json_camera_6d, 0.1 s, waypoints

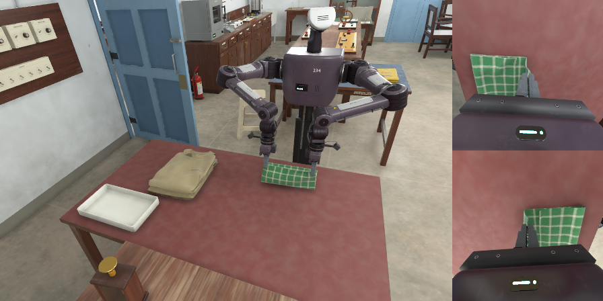R 201 71 1364, 1 90 44, 35 -41 84, 2. L 416 103 1289, 1 90 43, -35 41 -84, 2. Base. Camera 932, -7 -83 -55
{"right": {"position": [0.201, 0.071, 1.364], "rotation": [-0.937, -0.144, 0.320, 0.350, -0.411, 0.841], "gripper": 0.002}, "left": {"position": [0.416, 0.103, 1.289], "rotation": [0.938, 0.139, -0.318, -0.347, 0.412, -0.842], "gripper": 0.002}, "base": [0.000, 0.000, 0.000]}

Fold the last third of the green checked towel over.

{"right": {"position": [0.207, 0.059, 1.375], "rotation": [-0.936, -0.143, 0.321, 0.351, -0.400, 0.846], "gripper": 0.000}, "left": {"position": [0.421, 0.091, 1.299], "rotation": [0.937, 0.135, -0.322, -0.348, 0.444, -0.825], "gripper": 0.000}, "base": [0.000, 0.000, 0.000]}
